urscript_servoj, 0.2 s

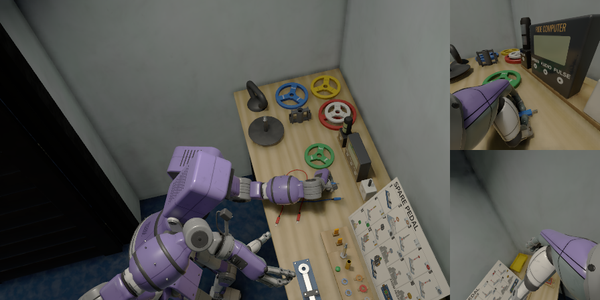R joints 36 145 39 116 119 -62 126, 383 -129 1464, 58 53 -62, 63 -77 -7, 96, tips 15 -12 123, 21 106 124, 4 106 125, -13 107 122. L joints 32 17 5 93 -24 -87 104, 495 440 846, 44 10 -89, 23 -97 0, 0, tips 18 -34 105, 19 -56 107, 6 -43 72, -10 -40 63. Torso joints 478. Base. Camera 484 -520 2575, -23 51 -83, 96 24 -13
servoj([0.6199, 2.5353, 0.6843, 2.0295, 2.0729, -1.0870, 2.1967]) # right
rq_move(0) # right
set_thumb([0.015, -0.012, 0.123]) # right
set_index([0.021, 0.106, 0.124]) # right
set_middle([0.004, 0.106, 0.125]) # right
set_ring([-0.013, 0.107, 0.122]) # right
servoj([0.5503, 0.3012, 0.0825, 1.6184, -0.4258, -1.5111, 1.8170]) # left
rq_move(254) # left
set_thumb([0.018, -0.034, 0.105]) # left
set_index([0.019, -0.056, 0.107]) # left
set_middle([0.006, -0.043, 0.072]) # left
set_ring([-0.010, -0.040, 0.063]) # left
set_torso([0.478])
set_base([0.000, 0.000, 0.0000])

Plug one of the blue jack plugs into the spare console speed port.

servoj([0.5612, 0.3047, 0.0900, 1.6400, -0.4245, -1.5416, 1.8003]) # left
rq_move(255) # left
set_thumb([0.018, -0.038, 0.104]) # left
set_index([0.019, -0.052, 0.106]) # left
set_middle([0.006, -0.043, 0.069]) # left
set_ring([-0.010, -0.040, 0.060]) # left
